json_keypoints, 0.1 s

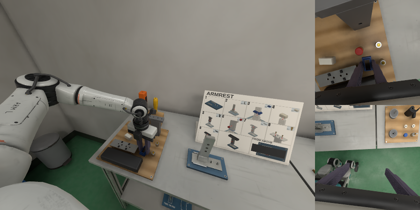R 344 -375 271, 0 0 -100, 0 -100 0, 128. L 408 270 14, 0 0 -100, 6 -100 0, 31. Base. Head 30 32. Camera 148 44 498, 74 42 -53, 49 -87 0
{"right": {"points": [343.6, -374.5, 390.8, 343.8, -300.5, 270.8, 343.6, -448.5, 270.8]}, "left": {"points": [408.6, 270.9, 133.5, 409.6, 245.1, 13.6, 406.7, 295.7, 13.4]}, "base": [0.0, 0.0, 0.000], "head": [0.516, 0.557]}

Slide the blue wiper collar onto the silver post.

{"left": {"points": [408.6, 270.8, 144.5, 408.6, 260.2, 24.6, 407.7, 280.6, 24.5]}, "head": [0.514, 0.558]}
